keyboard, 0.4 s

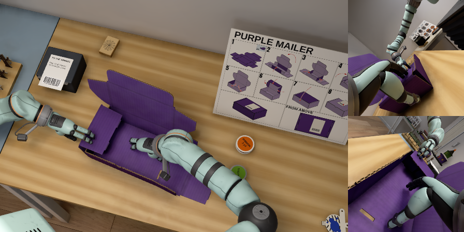R -94 1317 443, 1 100 5, -90 -1 43, 81, tips 13 -10 103, 17 89 104, 4 90 105. L -287 1275 474, 47 87 -15, -83 49 25, 56, tips 13 -5 105, 18 -74 105, 3 -74 106. Base. Camera 1346, -1 92 39, 100 1 0

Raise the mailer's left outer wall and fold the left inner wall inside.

R> a1 f23 L> e1 x2 middle 1 1 0
